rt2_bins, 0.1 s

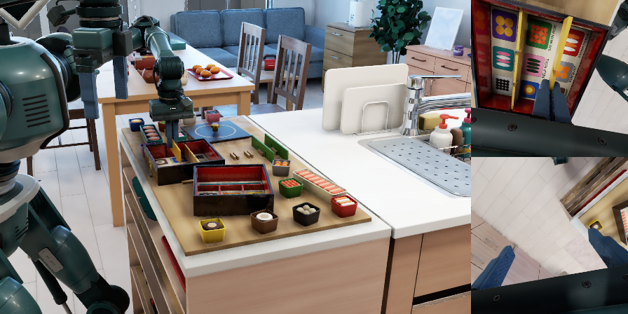R 391 -273 360, 0 0 -100, 0 100 0, 110. L 330 254 95, -2 2 -100, -86 -51 0, 3. Base. Camera 750 -1057 590, -17 92 -37, 98 18 0

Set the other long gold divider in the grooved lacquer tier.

0 128 128 128 128 128 128 0 128 128 127 128 128 128 255 128 128 128
